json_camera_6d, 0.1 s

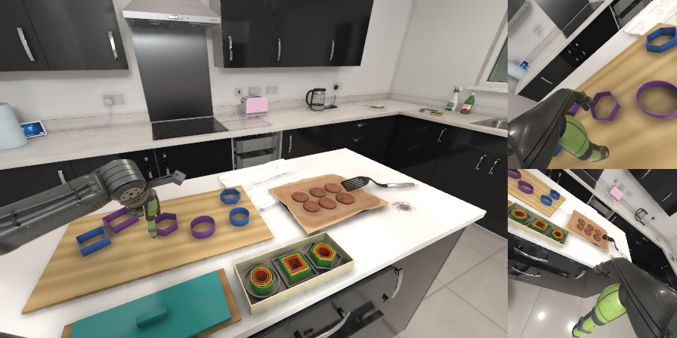R 418 143 247, 0 89 46, -16 -45 88, 96, tips 15 -12 123, 21 106 124, 4 106 125, -13 107 122, -28 104 102. L -279 148 597, 0 89 45, 36 42 -83, 77, tips 15 -1 124, 24 -92 125, 6 -93 125, -10 -40 66, -22 -39 60. Base. Camera 1439, 0 -89 -46
{"right": {"position": [0.418, 0.143, 0.247], "rotation": [-0.987, 0.070, -0.143, -0.159, -0.453, 0.877], "gripper": 0.096, "thumb": [0.015, -0.012, 0.123], "index": [0.021, 0.106, 0.124], "middle": [0.004, 0.106, 0.125], "ring": [-0.013, 0.107, 0.122], "little": [-0.028, 0.104, 0.102]}, "left": {"position": [-0.279, 0.148, 0.597], "rotation": [0.932, -0.166, 0.322, 0.363, 0.421, -0.831], "gripper": 0.077, "thumb": [0.015, -0.001, 0.124], "index": [0.024, -0.092, 0.125], "middle": [0.006, -0.093, 0.125], "ring": [-0.010, -0.040, 0.066], "little": [-0.022, -0.039, 0.060]}, "base": [0.000, 0.000, 0.000]}

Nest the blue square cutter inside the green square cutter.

{"right": {"position": [0.419, 0.144, 0.248], "rotation": [-0.987, 0.069, -0.143, -0.159, -0.453, 0.877], "gripper": 0.096, "thumb": [0.015, -0.012, 0.123], "index": [0.021, 0.106, 0.124], "middle": [0.004, 0.106, 0.125], "ring": [-0.013, 0.107, 0.122], "little": [-0.028, 0.104, 0.102]}, "left": {"position": [-0.332, 0.149, 0.597], "rotation": [0.881, -0.214, 0.423, 0.474, 0.402, -0.784], "gripper": 0.077, "thumb": [0.015, -0.001, 0.124], "index": [0.024, -0.093, 0.125], "middle": [0.006, -0.093, 0.125], "ring": [-0.010, -0.040, 0.066], "little": [-0.021, -0.039, 0.059]}, "base": [0.000, 0.000, 0.000]}
